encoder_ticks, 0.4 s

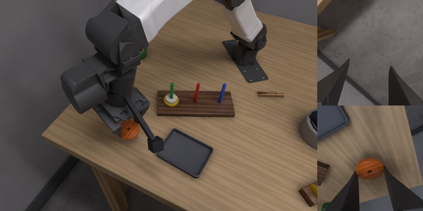R joints 27 41 64 74 105 87, 457 -101 48, 12 -23 -97, 87 49 -1, 49. L joints 0 26 75 80 89 -1, 397 296 110, -2 -1 -100, 2 100 -2, 75. Camera 469 224 534, -15 -60 -79, -97 24 1
2354,2514,2780,2895,3243,3039,49,2052,2342,2907,2958,3062,2038,75

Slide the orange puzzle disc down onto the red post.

2366,2316,2941,2898,3239,2925,45,2052,2342,2907,2958,3062,2038,75
